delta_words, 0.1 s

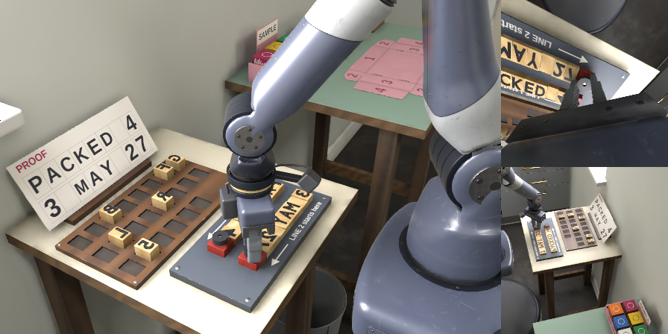R -4 563 588, 0 100 0, 18 0 -98, 24. Base. Camera 607, -1 57 82, 100 1 0

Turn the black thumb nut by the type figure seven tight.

R left 1 up 1 tipaway 0 close 9 B500500500
